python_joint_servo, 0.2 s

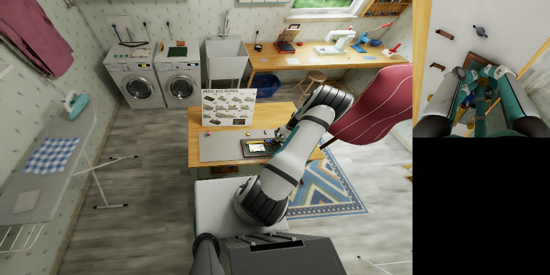R joints 44 58 85 1 37 165, 485 -399 82, 0 0 -100, -88 48 0, 19, tips 0 -17 146, 15 -12 146, 15 13 147, -11 11 144, -14 -4 145. Torso joints 889. Base. Camera 4 194 941, 53 -5 -84, -9 -100 1
arm.servo_j([0.762, 1.015, 1.489, 0.010, 0.645, 2.876])
arm.gripper.move(0.019)
arm.move_thumb(0.000, -0.017, 0.146)
arm.move_index(0.015, -0.012, 0.146)
arm.move_middle(0.015, 0.013, 0.147)
arm.move_ring(-0.011, 0.011, 0.144)
arm.move_little(-0.014, -0.004, 0.145)
torso.move(0.889)
base.move(0.000, 0.000, 0.000)

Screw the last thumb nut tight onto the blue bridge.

arm.servo_j([0.767, 1.014, 1.490, 0.008, 0.644, 2.889])
arm.gripper.move(0.004)
arm.move_thumb(-0.002, -0.005, 0.139)
arm.move_index(0.005, 0.002, 0.139)
arm.move_middle(-0.002, 0.005, 0.139)
arm.move_ring(-0.004, -0.004, 0.135)
arm.move_little(0.007, -0.005, 0.133)
